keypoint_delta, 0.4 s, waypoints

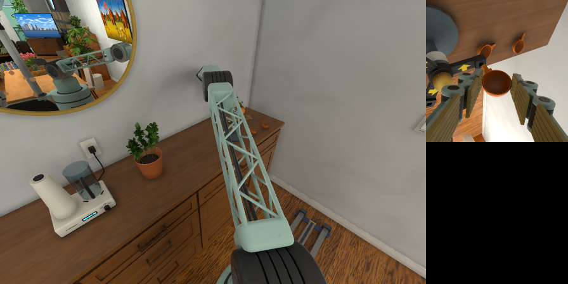R 191 582 1148, 73 68 -10, 60 -57 56, 48. Camera 778, 0 61 79, 100 0 0

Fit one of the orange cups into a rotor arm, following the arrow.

R497506499512489505499497494
